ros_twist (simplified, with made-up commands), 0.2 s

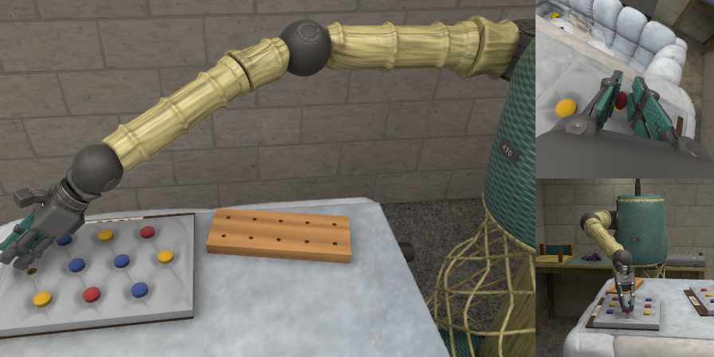R 1164 76 86, 74 20 -64, 26 -97 0, 19. Camera 750 689 681, -7 -80 -60, -100 9 0

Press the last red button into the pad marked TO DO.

twist: {linear: {x: -0.005, y: -0.001, z: -0.061}, angular: {x: 0.00, y: 0.00, z: 0.00}}
gripper: {position: 0.000}
